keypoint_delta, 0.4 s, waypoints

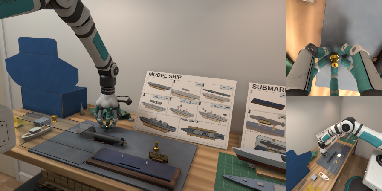R -144 390 912, 0 100 0, -90 0 -44, 35, tips 0 -25 147, 24 -8 146, 15 20 146, -15 21 147, -25 -8 147. Camera 421, 1 26 97, 100 -5 0

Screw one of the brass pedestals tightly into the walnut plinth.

R500507500495500498503500502t500505500i497500500m498497500r502498500l503502500
